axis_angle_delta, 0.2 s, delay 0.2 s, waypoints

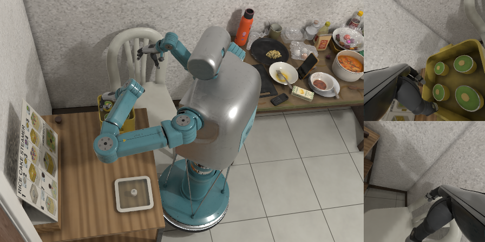R 480 -201 132, 0 0 -100, 100 0 0, 96, tips 15 -12 123, 21 106 124, 4 106 125. L 442 221 200, 0 30 -95, -100 5 2, 37, tips 16 -11 124, 15 -82 126, 7 -43 70. Base. Camera -186 1049 1624, 18 -55 -81, -88 -46 12

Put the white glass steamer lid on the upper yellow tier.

right position: 0.0 0.0 0.0
left position: -0.1 0.4 1.7; rotation: -0.42 0.06 -0.90 0.9; gripper: 3.8; thumb: 0.0 0.1 0.0; index: 0.0 0.0 0.0; middle: 0.0 -0.1 0.3
base: 0.0 0.0 0.0
